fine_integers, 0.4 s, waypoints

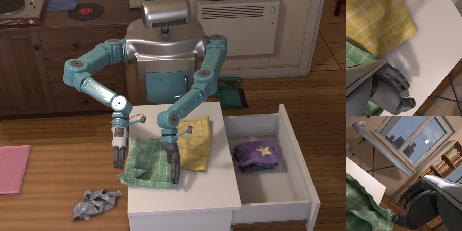R 712 -193 292, 36 -6 -93, 92 -13 37, 24, tips 15 27 125, 21 67 126, 4 66 126. L 768 6 258, 97 -6 -24, 24 -11 97, 23, tips 15 -28 124, 21 -66 126, 4 -65 125. Base. Camera 1986 -29 1600, -76 2 -65, 5 100 -2
71187,-19312,29160,21363,18595,3489,2440,1499,2707,12457,2084,6661,12577,438,6635,12564,76812,644,25822,14968,12792,10978,2254,1488,-2801,12418,2145,-6577,12576,419,-6533,12550,0,0,0

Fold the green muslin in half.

70686,-19271,33259,22182,19334,2368,2426,1495,2720,12457,2080,6641,12572,441,6642,12561,76080,849,30925,15101,12884,10876,2278,1515,-2740,12459,2144,-6560,12571,421,-6546,12547,-1,2,0
